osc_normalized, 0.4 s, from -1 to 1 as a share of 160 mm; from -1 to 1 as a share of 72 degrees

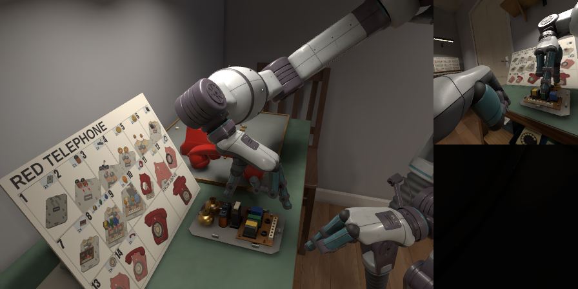R 629 -5 73, -6 4 -100, -74 67 7, 84, tips 21 -14 152, 22 126 154, 8 55 93. L 579 148 45, 61 -37 -70, -79 -24 -57, 0, tips 29 -54 100, 26 -59 153, 8 -54 93. Base. Camera 924 523 503, -31 -84 -44, -94 34 1

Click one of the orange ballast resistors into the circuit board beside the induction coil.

[-0.014, -0.248, 0.258, -0.004, 0.005, -0.049, -0.12, -0.001, 0.081, 0.010, -0.002, -0.104, 0.009, 0.000, 0.000, 0.000, 0.000, 0.000, 0.000, 0.000, 0.000, 0.000, 1.00, 0.000, 0.000, 0.000, 0.000, 0.000, 0.000, 0.000, 0.000, 0.000, 0.000, 0.000, 0.000]
